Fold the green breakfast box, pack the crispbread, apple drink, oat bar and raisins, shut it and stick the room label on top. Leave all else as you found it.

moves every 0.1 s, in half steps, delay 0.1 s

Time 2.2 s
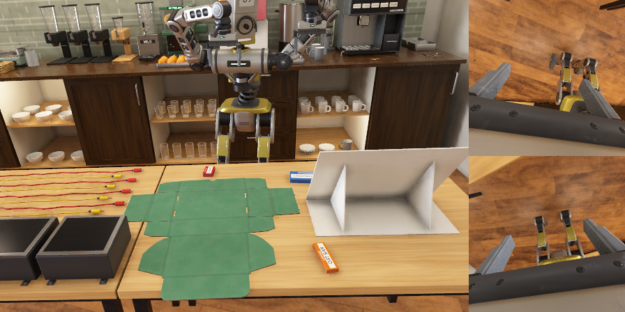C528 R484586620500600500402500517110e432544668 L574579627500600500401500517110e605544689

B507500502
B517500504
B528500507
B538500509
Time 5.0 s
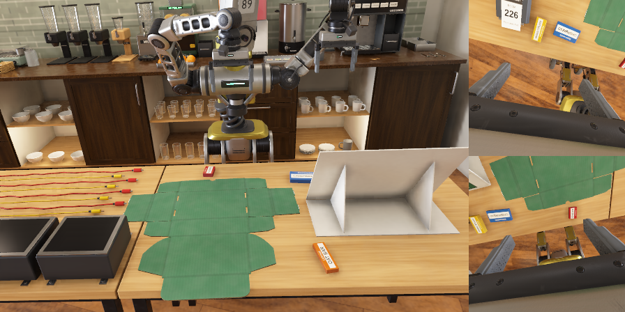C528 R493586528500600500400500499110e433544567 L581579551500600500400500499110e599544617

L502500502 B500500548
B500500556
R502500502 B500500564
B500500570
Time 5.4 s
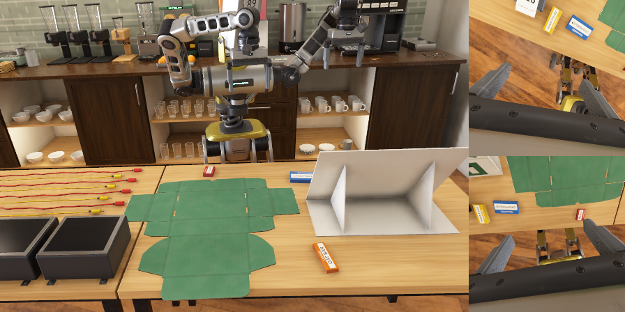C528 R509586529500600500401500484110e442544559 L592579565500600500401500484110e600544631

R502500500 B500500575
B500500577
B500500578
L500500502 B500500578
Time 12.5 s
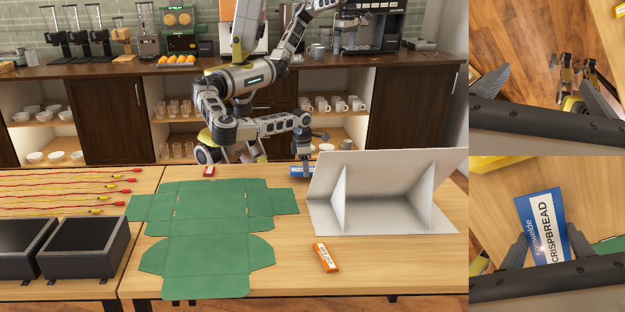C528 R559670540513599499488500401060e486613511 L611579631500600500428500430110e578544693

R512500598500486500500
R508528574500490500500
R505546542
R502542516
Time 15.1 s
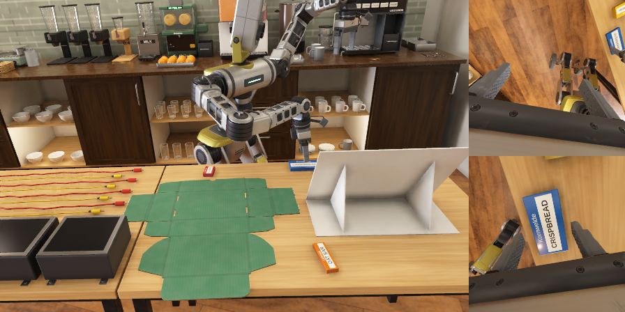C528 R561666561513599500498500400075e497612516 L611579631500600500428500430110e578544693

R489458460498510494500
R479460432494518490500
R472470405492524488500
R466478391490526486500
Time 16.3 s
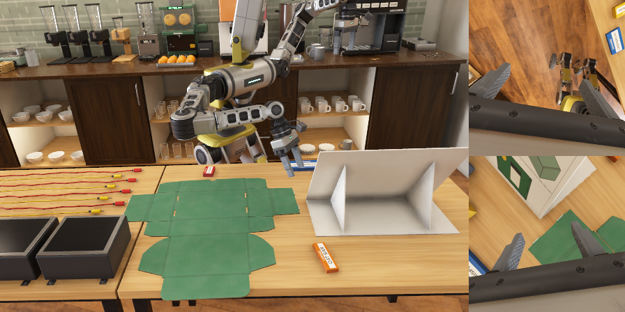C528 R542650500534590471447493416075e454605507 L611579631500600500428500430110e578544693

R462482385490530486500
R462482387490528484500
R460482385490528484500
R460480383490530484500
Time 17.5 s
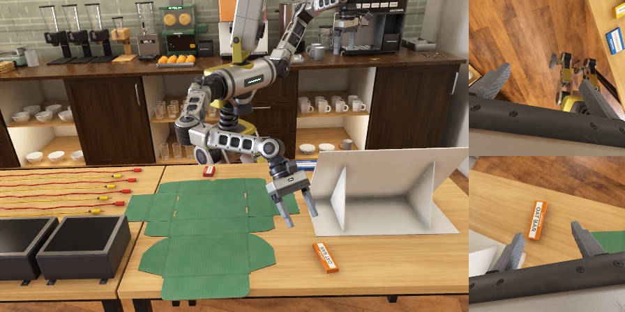C528 R540655440534575443414500449075e457610507 L611579631500600500428500430110e578544693

R538532487
hold
hold
hold
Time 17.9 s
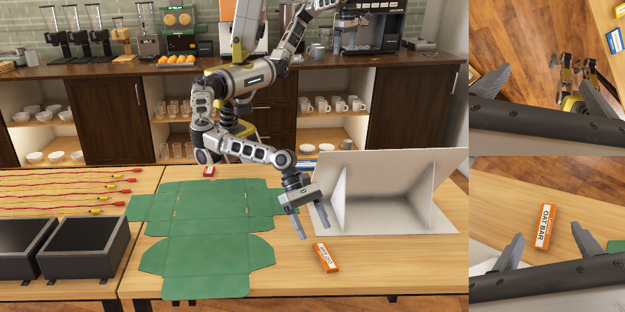C528 R546661437534575443414500449075e468613508 L611579631500600500428500430110e578544693

hold
hold
R506516500500500500510
R510534498
R512550496500498500500
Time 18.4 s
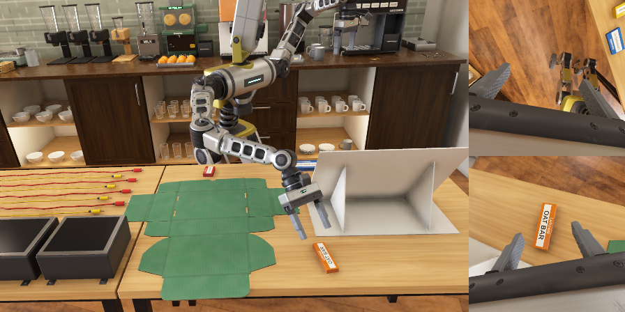C528 R547662437534574442414500449085e468614508 L611579632500600500428500430110e578544693

R512556494
R508550496
R504536500
R500522500
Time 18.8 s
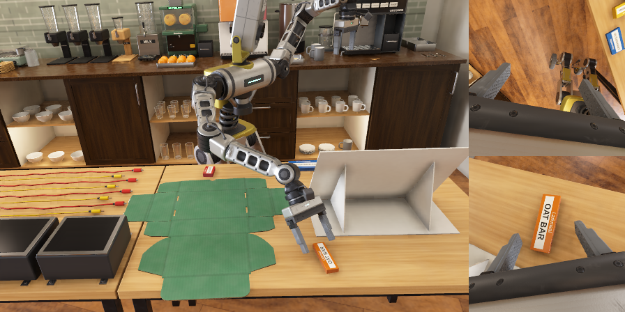C528 R549673436534575443414500449085e473618510 L611579631500600500428500430110e578544693

R500514500500500500460
R500506500500500500460
R500502500500500500460
R500500500500500500460
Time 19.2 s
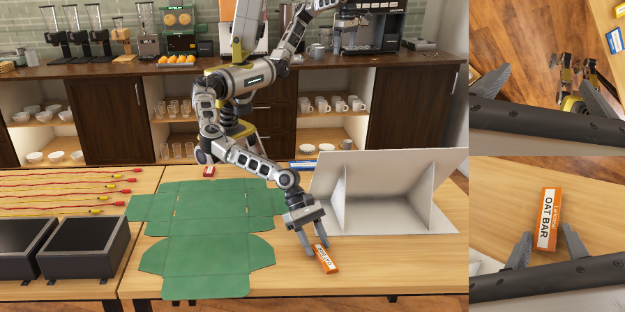C528 R550676436534574443414500449045e474620510 L611579631500600500428500430110e578544693

R500500500500500500490
R500500500500500500490
R498496502500500500490
R492482506
R484464514
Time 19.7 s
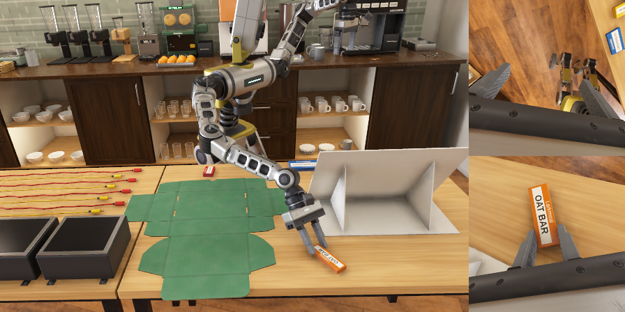C528 R549675437534575443414500449033e473619510 L611579631500600500428500430110e578544693

R469450535
R457446559
R448452579
R446462595
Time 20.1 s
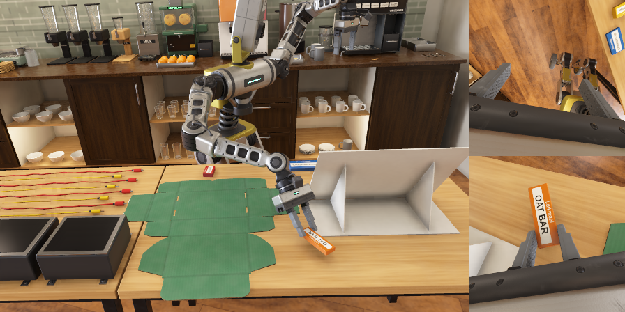C528 R542665446534574442414500449033e461616508 L611579631500600500428500430110e578544693

R448468601
R452472601
R466480605500504500500
R482488612500508500500
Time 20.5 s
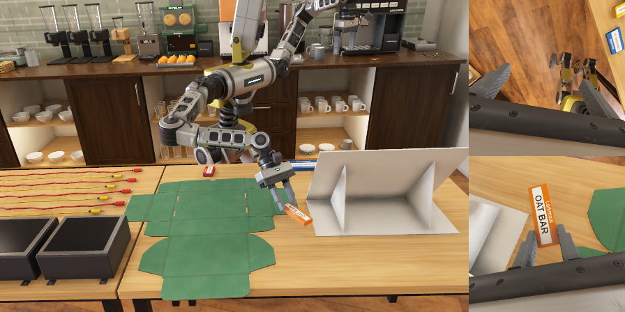C528 R531658468534574442414500449033e442612510 L611579631500600500428500430110e578544693

R496496616502510500500e504498498
R504500616502510500500
R505500618500510500500
R509502618500512502500
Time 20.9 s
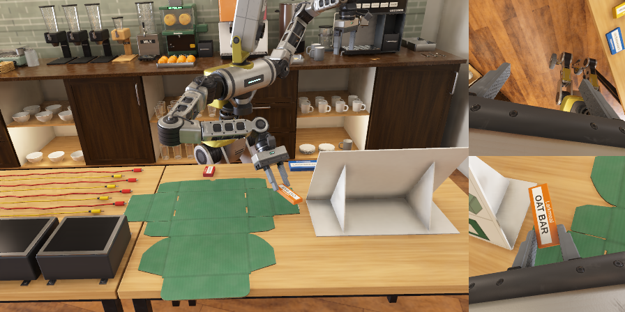C528 R530657492530574440411500455033e442611511 L611579631500600500428500430110e578544693

R524506607500512500500
R546510589500510500500
R575516570502510500500e632506497
R597518554502510500500e648472503
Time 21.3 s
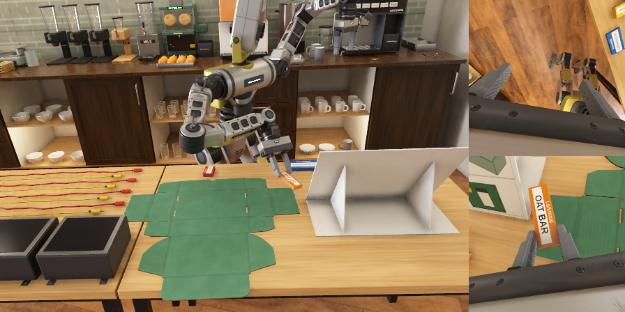C528 R537659514525574438407500462033e458618509 L611579631500600500428500430110e578544693

R607518544500510500500e648454515
R605520542500510500500e637458531
R601522540500510500500e619478543
R591530538502508500500e603488550
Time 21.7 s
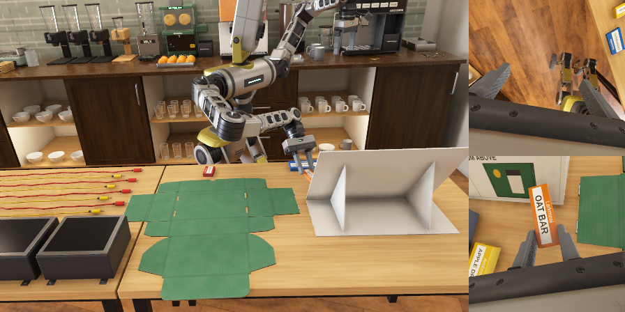C528 R559663523520574436404500471033e490611512 L611579631500600500428500430110e578544693

R563544525e567502539
R536550513500502498500
R512546506
R504530502
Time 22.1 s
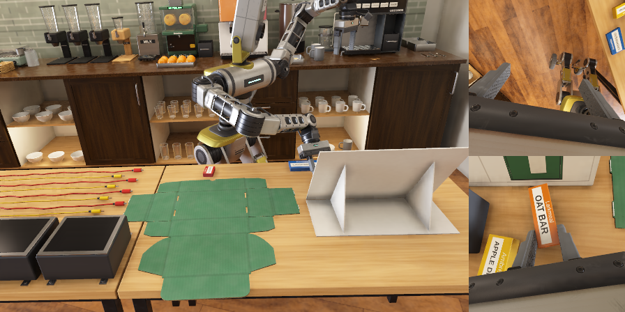C528 R571672528517574435403500474033e506611521 L611579631500600500428500430110e578544693

R500514500
hold
hold
R498500500
hold
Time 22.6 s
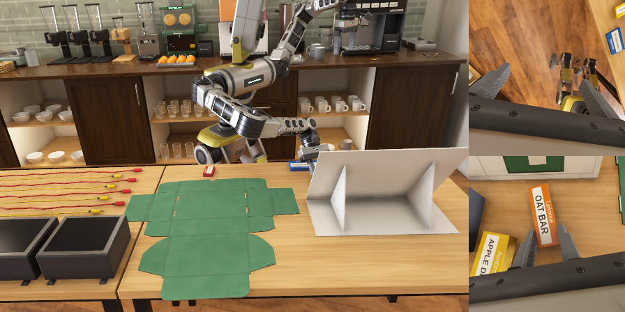C528 R571675528518574435403500474033e506613522 L611579631500600500428500430110e578544693

R500504500
R500508500500500500523
hold
hold
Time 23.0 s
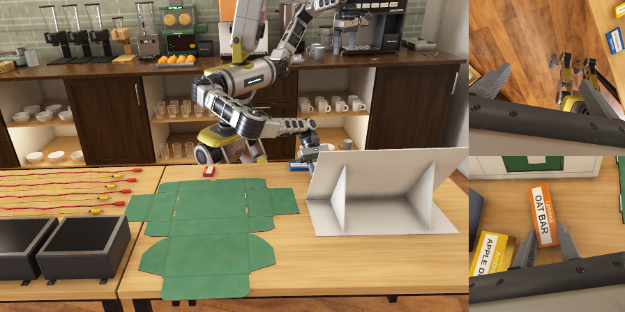C528 R571676528518574435403500474041e506614522 L611579631500600500428500430110e578544693

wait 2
R500498500
R500492500
R500480500
R498468502502500502500
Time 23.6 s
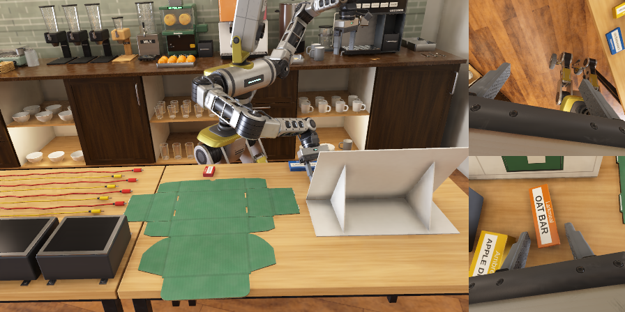C528 R571675528518574435403500474056e506613522 L611579631500600500428500430110e578544693

R486452510508496506500
R470442519516492508512
R447448535530484515500
R427464550540478521500
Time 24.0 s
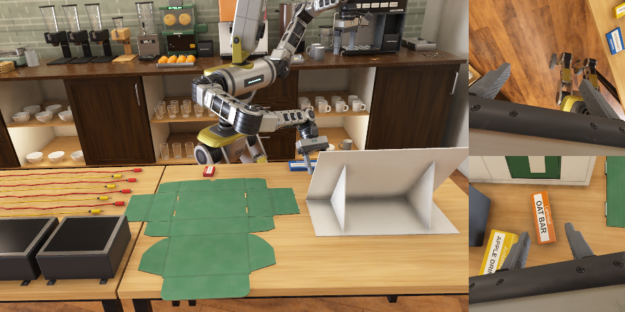C528 R568666530517579441404499471064e503608519 L611579631500600500428500430110e578544693

R417472558546474523500
R415472560548474521500
R425474554544476517500
R439480543536482513500
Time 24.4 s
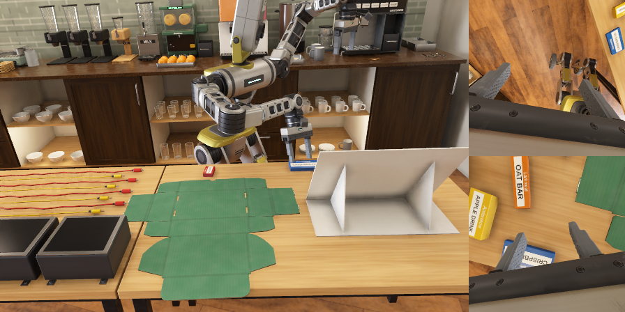C528 R551658542512595471412497453068e489604511 L611579631500600500428500430110e578544693

R465490525522490508500
R488498510508496504500
hold
hold
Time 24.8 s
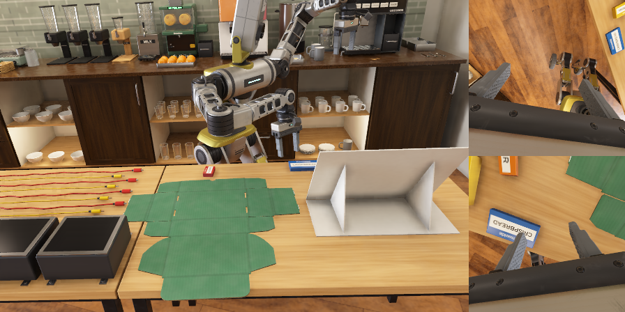C528 R543656548508599488416500445068e482604509 L611579631500600500428500430110e578544693

B500500499
B499500494
B497500484
B495500472
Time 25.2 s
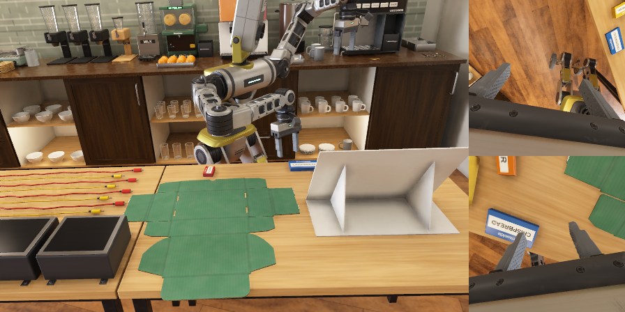C528 R542656547508599488416500446068e481604509 L611579630500600500427500431110e579544692

L498500498 B493500461
R500500498 B491500451
L500500498 B489501442
R498500500 B488501434
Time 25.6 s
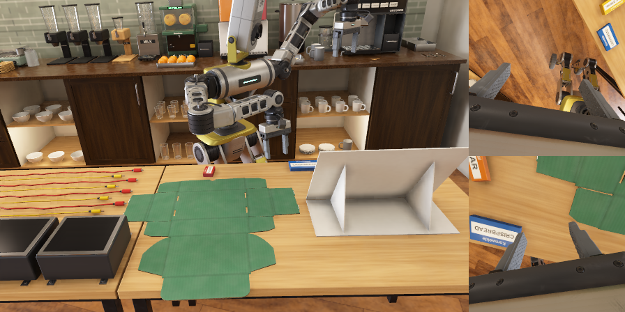C528 R526656544506599487409500460068e460604516 L607579615500600500418500443110e585544681

B487501428
B486501425
B486501423
B486501422
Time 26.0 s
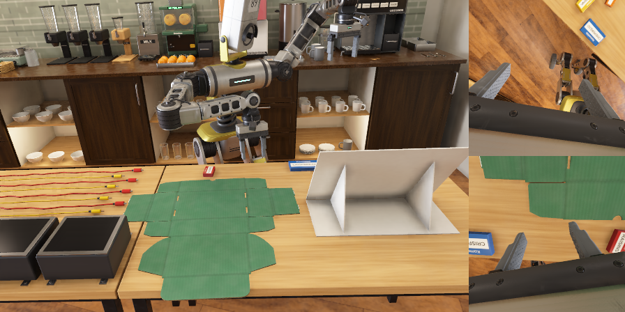C528 R503656544503599486402500481068e432604531 L598579595500600500407500463110e591544664

B486501423
B486501426
B487501432
L500500500 B489501438
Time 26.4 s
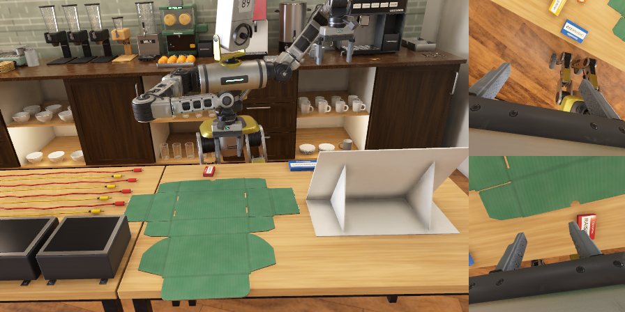C528 R480656549500599486400500503068e409604552 L584579578500600500401500484110e593544647

B491500446
B492500456
B494500466
L502500502 B496500477
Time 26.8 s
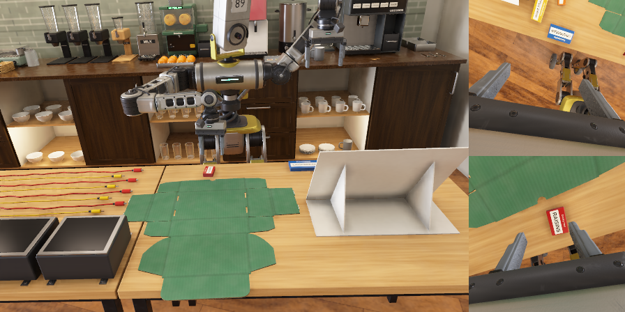C528 R468656554498599486401500516068e398604565 L575579569500600500400500497110e592544637

R502500498 B498500489
L502500502
L502500502
hold
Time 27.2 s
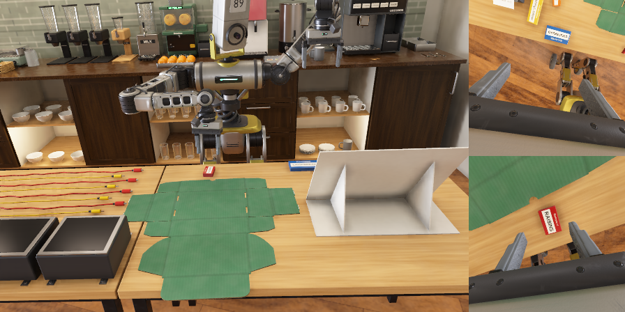C528 R466656555497599486402500519068e395604570 L573579568500600500400500500110e592544634

R500500500
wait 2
R500506500
R498512500
R496520502
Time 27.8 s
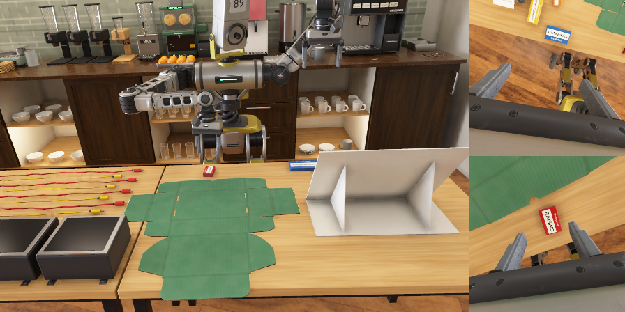C528 R466657555497599486402500519068e395605570 L573579568500600500400500500110e592544634

R496520502
R498514502
hold
hold
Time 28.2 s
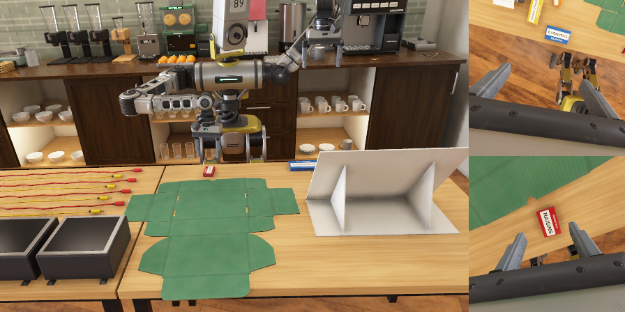C528 R465660555497599486402500519068e395606570 L573579568500600500400500500110e592544634

hold
R500520498500498500500
R498542496500494500500
R498560496500492500500
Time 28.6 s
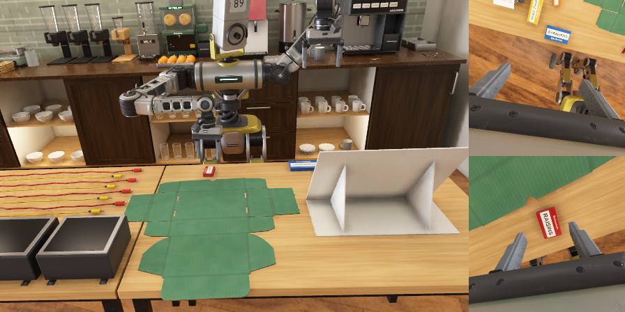C528 R465663555498599486402500518068e395607570 L573579568500600500400500500110e592544634

R498566496500490500500
R500554498
R500536498
R500522500
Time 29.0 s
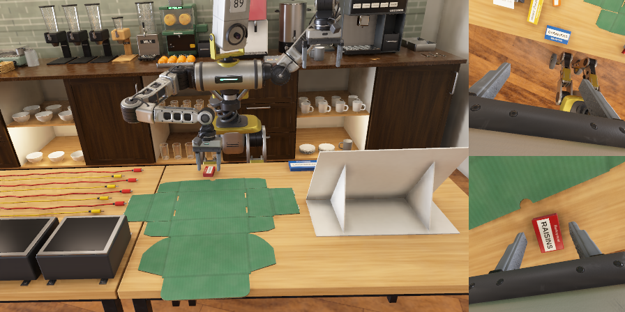C528 R465675554498599486401500513068e394613571 L573579568500600500400500500110e592544634

R500512500500500500460
R500504500500500500460
R500502500500500500460
R500500500500500500490
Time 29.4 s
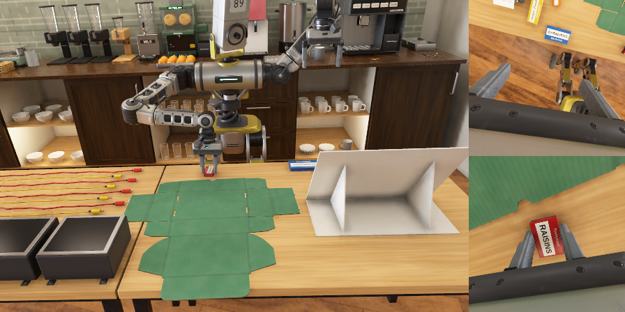C528 R465677554498599486401500513039e395615572 L573579568500600500400500500110e592544634

R500500500500500500490
R500500500500500500490
R500494500
R498474500
R490452502
R460450505500498500500
R426462508500494500500
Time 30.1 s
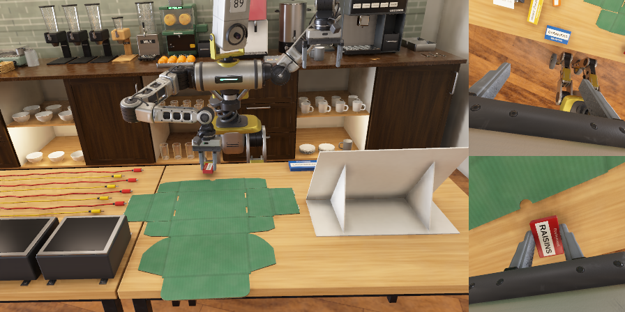C528 R463670555498599486401500512039e391611573 L573579568500600500400500500110e592544634

R396482514500494500500
R382494515500494500500
R378500517500494500500
R378502517500492500500
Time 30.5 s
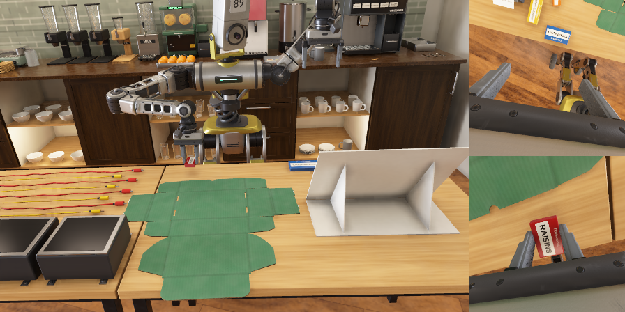C528 R440667558499599486400501508039e370607593 L573579568500600500400500500110e592544634

R378502517500492502500
R386506516502494502500
R418528510502496502500
R452548505500498500500
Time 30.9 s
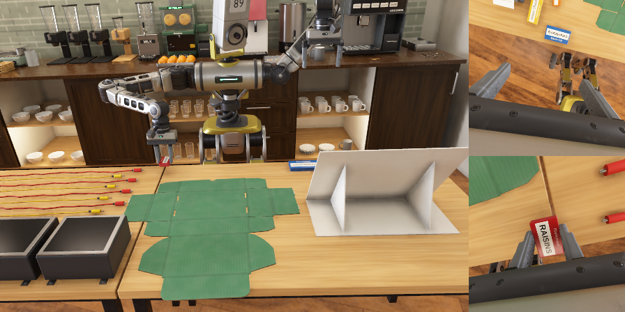C528 R415668561500599486400500503039e360604615 L573579568500600500400500500110e592544634

R478544502
R494530502
R500514500
hold
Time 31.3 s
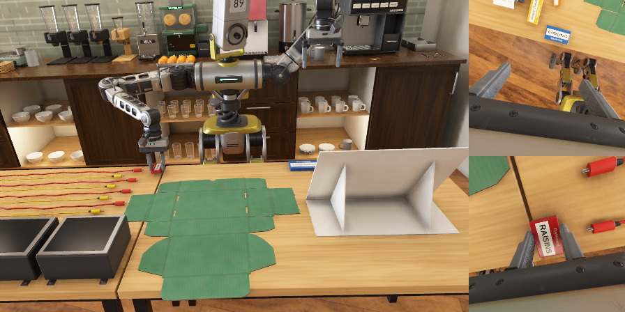C528 R411676562500599486400500502039e359605617 L573579568500600500400500500110e592544634

R500500500
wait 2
R500504500
R500506500500500500515
R500506500
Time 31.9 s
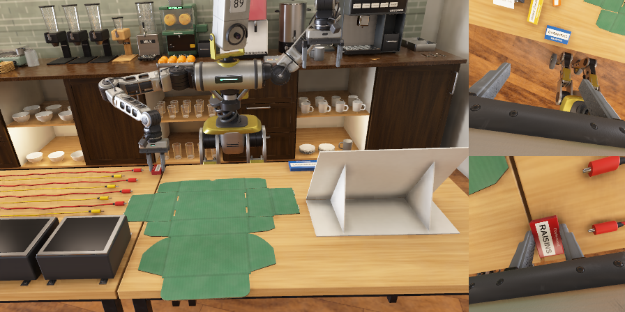C528 R411677561500599486400500502039e359605616 L573579568500600500400500500110e592544634

hold
hold
hold
R500496500
R500492500
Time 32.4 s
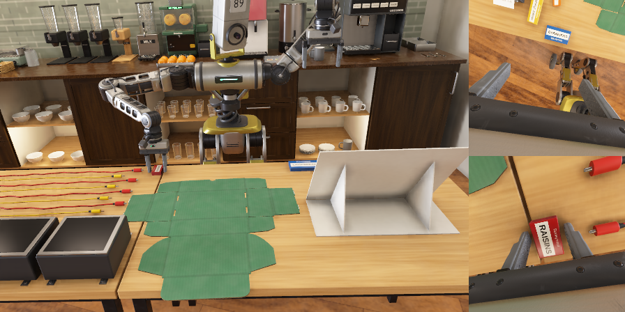C528 R411678561500599486400500502054e359605616 L573579568500600500400500500110e592544634

R500480500
R500466500
R500452500
R500450500
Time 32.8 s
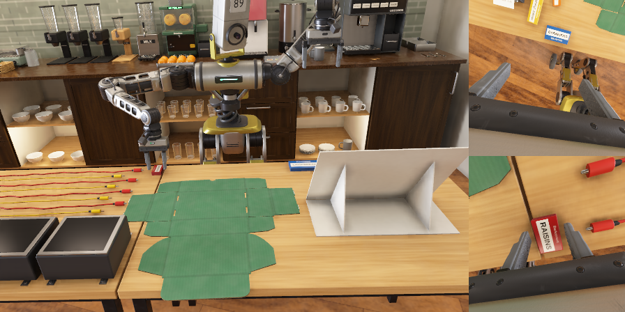C528 R411673561500599486400500502054e359604617 L573579568500600500400500500110e592544634

R500466500
hold
hold
hold
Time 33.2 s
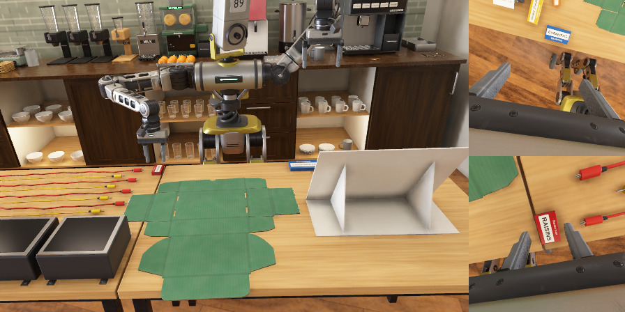C528 R411666562500599486400500502054e359603618 L573579568500600500400500500110e592544634

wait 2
L504502500
L512506500498496502500
L526512503496492504500
L538518503496488508500
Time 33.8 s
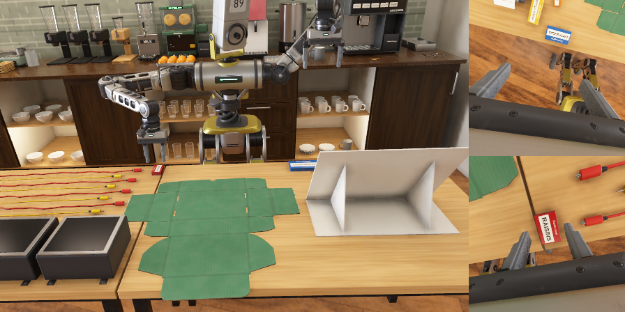C528 R411666562500599486400500502054e359603618 L574579568499600499400499499110e593545635

L548526501496484510500
L556538501494482512500e536542523
L560550501494482512500
L558564501494480514500
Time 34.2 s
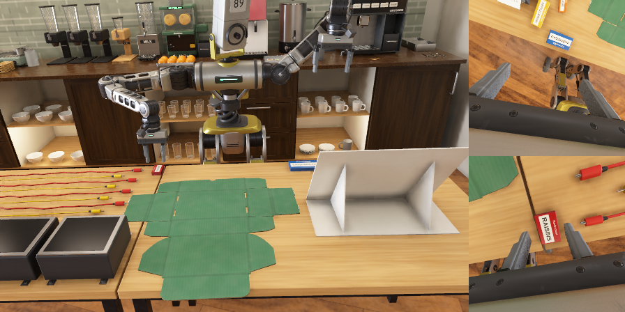C528 R411666561500599486400501502054e359603618 L584585568492600495401492488110e600552639

L552578497496482518500
L542590489498484520500
L528602483500488518500e542590495
L509610474500492518500e538598483
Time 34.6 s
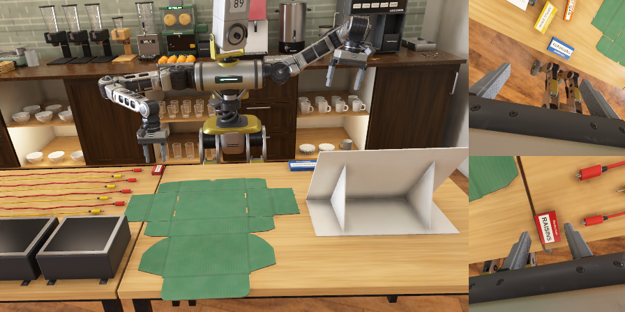C528 R411666562500599486400501502054e359603618 L595601567480597490405478476110e609568642

L485612466500498518500e531598471
L465610459502502514500e523598456
L451600453504506508500e515592442
L443588449504508502500e503586430
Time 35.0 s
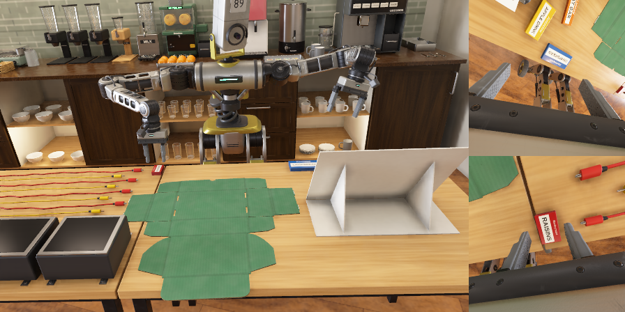C528 R411666562500599486400501502054e359603618 L593626560468594490410466473110e616589636

L439574447502510496500e496576422
L435560443500512490500e486562416
L431544441498514484500e478546412
L429530442496514482500e472534413
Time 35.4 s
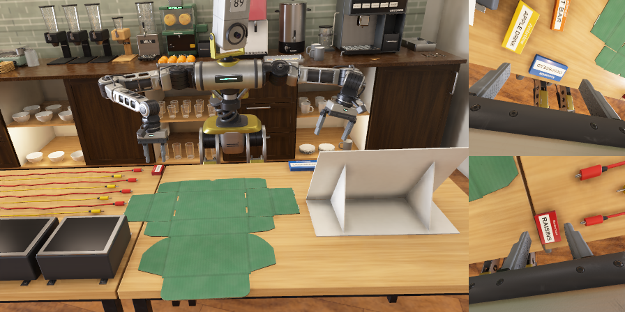C528 R411666562500599486400500502054e359603618 L578643547471595495406470481110e614608614

L429520444494514482500e468520417
L433512449490512480500e466508423
L437504453488512480500e464502429
L443496459488512480500e465498439
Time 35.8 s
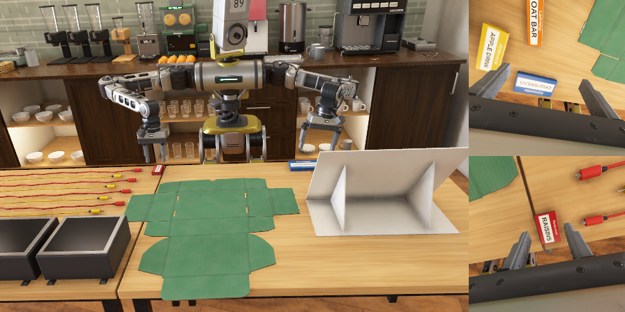C528 R411666562500599486400500502054e359603618 L565647536483598493402482490110e609611601

L451492465488510482500e467492447
L459492471490508486500e471492457
L468492477492506488500e477492467
L478492484492504492500e482494478
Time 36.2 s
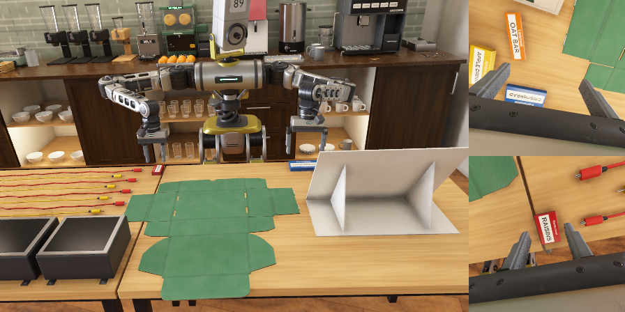C528 R411666562500599486400500502054e359603618 L554646528496599486400495499110e601610589

L486494492494502496500e490496488
Le498494496
L500500500500500500500
hold
